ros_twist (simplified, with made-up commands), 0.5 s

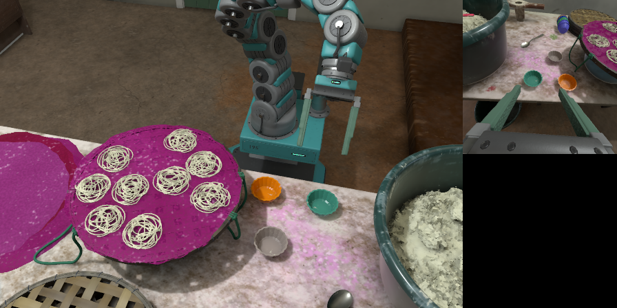R 510 166 109, 73 -3 -69, -4 -100 1, 80. Camera 1105 135 703, -65 -18 -74, -25 97 -2

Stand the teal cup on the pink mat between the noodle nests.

twist: {linear: {x: 0.109, y: 0.038, z: -0.056}, angular: {x: -0.01, y: 0.11, z: 0.14}}
gripper: {position: 0.080}
